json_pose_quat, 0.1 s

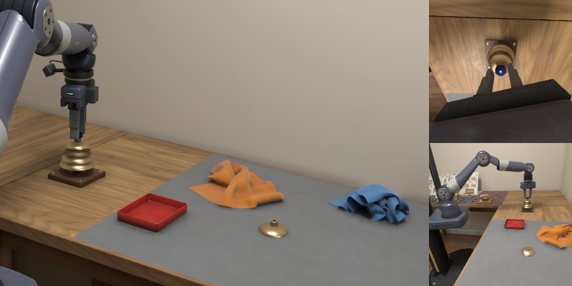R 683 71 919, 0 0 -100, 100 9 0, 33. Base. Camera -688 -541 1403, 93 19 -31, 22 -97 8
{"arm": {"position": [0.683, 0.071, 0.919], "rotation": [0.001, -0.676, -0.737, 0.000], "gripper": 0.033}, "base": [0.000, 0.000, 0.000]}

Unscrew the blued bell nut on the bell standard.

{"arm": {"rotation": [0.001, -0.818, -0.575, 0.000]}}
